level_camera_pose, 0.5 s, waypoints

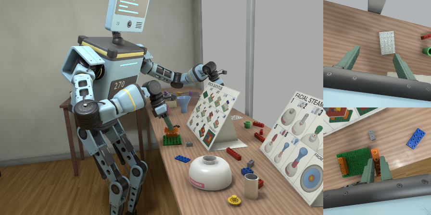R 19 372 1113, 38 93 -1, -1 -1 -100, 14. L 384 337 1577, 42 91 -2, 9 -7 -99, 79. Base. Camera 478, -2 24 97, 100 7 0
R505593528538593499499499400014 L596584644542591498509493401079 B500500500

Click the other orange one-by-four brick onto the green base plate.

R505608541538593499499499400000 L607604634523597507537498407079
